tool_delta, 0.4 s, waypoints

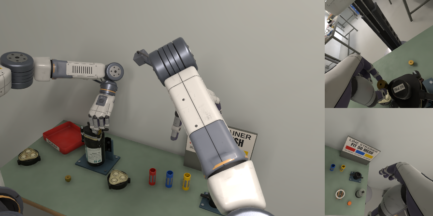R 91 402 592, 0 100 0, 67 0 74, 96, tips 15 -12 123, 21 106 124, 4 106 125, -13 107 122, -28 104 102. L -203 668 927, 0 100 0, 30 0 95, 7, tips 14 -30 124, 16 -61 124, 7 -43 71, -10 -40 63, -21 -39 57. Camera 875, 3 52 86, 100 -6 0

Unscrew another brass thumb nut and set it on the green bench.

R500500500 L501501500499500463493t503483495i503515495m500500495r500500495l500500497
